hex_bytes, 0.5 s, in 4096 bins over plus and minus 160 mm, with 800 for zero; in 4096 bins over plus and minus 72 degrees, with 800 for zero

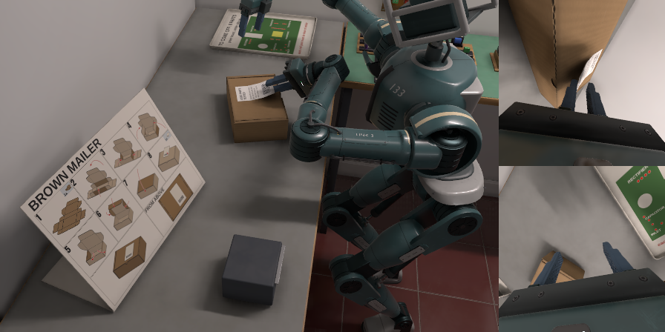R 10 782 1478, -21 98 -1, 60 14 78, 76. L 77 840 1242, -81 50 32, -55 -83 -8, 19. Base. Camera 946, 1 69 73, 100 -1 0

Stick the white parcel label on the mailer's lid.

8008008008008008004EB7638126AE800800800D4E800800800
